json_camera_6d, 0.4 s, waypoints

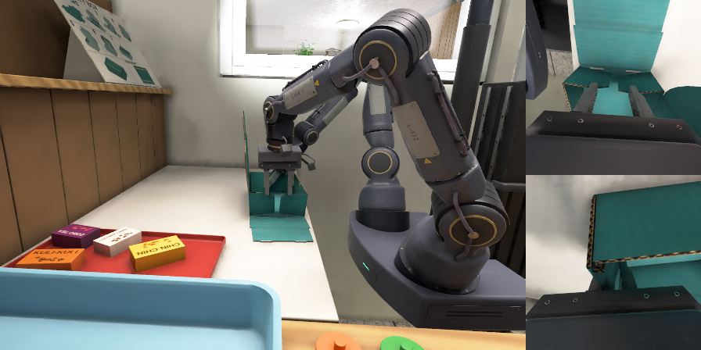R 15 34 1052, -59 79 16, 4 23 -97, 20. L 43 42 826, -1 92 40, -100 1 -3, 52. Base. Camera 323, 3 -97 -25
{"right": {"position": [0.015, 0.034, 1.052], "rotation": [0.805, 0.568, 0.170, 0.045, 0.227, -0.973], "gripper": 0.020}, "left": {"position": [0.043, 0.042, 0.826], "rotation": [0.028, 0.397, -0.917, -1.000, 0.005, -0.029], "gripper": 0.052}, "base": [0.000, 0.000, 0.000]}

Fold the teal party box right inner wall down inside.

{"right": {"position": [0.014, 0.028, 1.061], "rotation": [0.809, 0.561, 0.174, 0.035, 0.249, -0.968], "gripper": 0.006}, "left": {"position": [0.044, 0.054, 0.828], "rotation": [0.033, 0.383, -0.923, -0.999, 0.016, -0.029], "gripper": 0.053}, "base": [0.000, 0.000, 0.000]}
